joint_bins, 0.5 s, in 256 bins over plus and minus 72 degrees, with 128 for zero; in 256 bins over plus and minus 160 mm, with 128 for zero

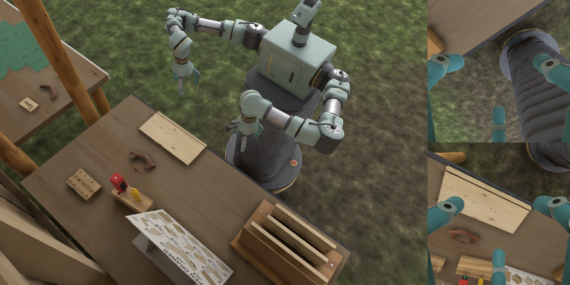R joints 100 61 -77 115 -128 137 95, 413 -317 1075, 0 0 -100, 0 100 0, 90, tips 0 -53 147, 46 26 147, -46 26 147. L joints 106 24 -90 105 -112 114 -46, 446 70 1061, 0 0 -100, 0 -100 0, 90, tips 0 53 147, 46 -26 147, -46 -26 147. Torso joints 357. Base. Camera 1052 408 2141, -40 -33 -86, -67 75 2

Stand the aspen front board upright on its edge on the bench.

128 128 128 128 128 128 128 161 128 128 128 128 128 128 128 128 128 128 128 128 128 128 128 128 162 128 128 128 128 128 128 128 128 128 128 144 22 131
